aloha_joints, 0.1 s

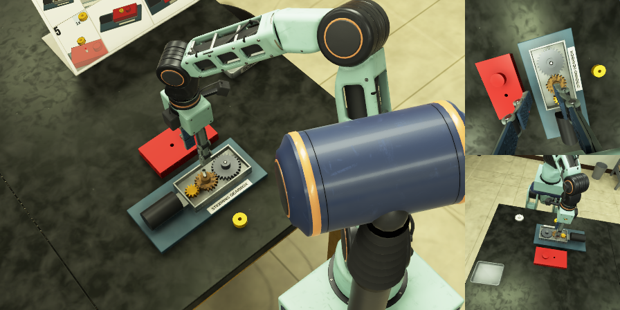R joints 35 33 61 107 -35 59 -52, 478 90 117, 1 0 -100, -100 -4 -1, 46. Torso joints 397. Base. Camera -291 432 1295, 49 -27 -83, -59 -80 -9
[0.615, 0.583, 1.068, 1.876, -0.605, 1.038, -0.904, 0.33, 0.397, 0.000, 0.000, 0.000]

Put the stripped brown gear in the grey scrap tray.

[0.648, 0.544, 1.106, 1.967, -0.583, 0.994, -0.874, 0.33, 0.397, 0.000, 0.000, 0.000]
